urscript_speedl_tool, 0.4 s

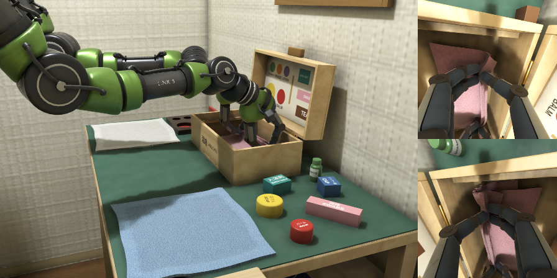R 149 344 890, 32 94 11, -88 34 -33, 0, tips 0 -6 141, 12 9 145, -12 10 145. L 98 342 1047, 32 94 11, 88 -34 32, 0, tips 0 -4 141, 12 -21 145, -12 -20 145. Base. Camera 397, 0 34 94, 100 0 0

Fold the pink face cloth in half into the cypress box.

speedl(in_tool([0.001, -0.019, -0.046, 0.00, 0.00, 0.00]), a=5) # right
rq_move(255) # right
set_thumb([0.000, 0.000, 0.000]) # right
set_index([0.000, 0.000, 0.000]) # right
set_middle([0.000, 0.000, 0.000]) # right
speedl(in_tool([0.000, 0.022, -0.043, 0.00, 0.00, 0.00]), a=5) # left
rq_move(255) # left
set_thumb([0.000, 0.000, 0.000]) # left
set_index([0.000, 0.000, 0.000]) # left
set_middle([0.000, 0.000, 0.000]) # left
set_base([0.000, 0.000, 0.000])
